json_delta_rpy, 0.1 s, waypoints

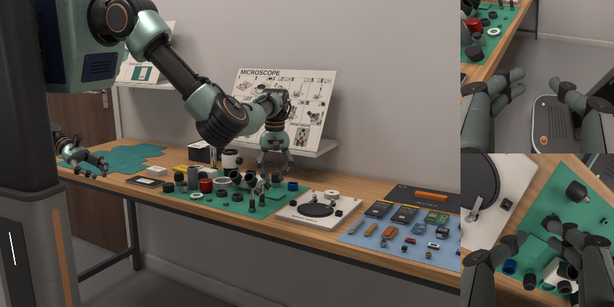R 416 -447 102, 1 2 -100, -50 86 1, 25, tips 0 -22 145, 12 21 147, -12 21 147. L 216 92 102, 0 -88 -47, -100 0 0, 30, tips 0 24 145, 12 -23 146, -12 -23 146. Base. Camera -748 -954 532, 84 47 -27, 48 -87 -3

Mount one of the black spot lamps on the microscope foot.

{"right": {"position": {"x": -7.4, "y": 29.2, "z": -8.7}, "rotation": {"roll": 0.6, "pitch": -0.2, "yaw": 6.4}, "grip": 0.19, "thumb": {"thumb_x": 0.0, "thumb_y": -0.1, "thumb_z": 0.0}, "index": {"index_x": 0.0, "index_y": 0.1, "index_z": -0.1}, "middle": {"middle_x": 0.0, "middle_y": 0.1, "middle_z": -0.1}}, "left": {"position": {"x": 0.2, "y": -0.7, "z": 0.0}, "rotation": {"roll": 0.2, "pitch": 0.0, "yaw": 0.1}, "grip": 0.23, "thumb": {"thumb_x": 0.0, "thumb_y": -0.2, "thumb_z": -0.1}, "index": {"index_x": 0.0, "index_y": 0.3, "index_z": 0.1}, "middle": {"middle_x": 0.0, "middle_y": 0.3, "middle_z": 0.1}}, "base": {"forward": 0.4, "left": -0.7, "turn_left": 0.0}}
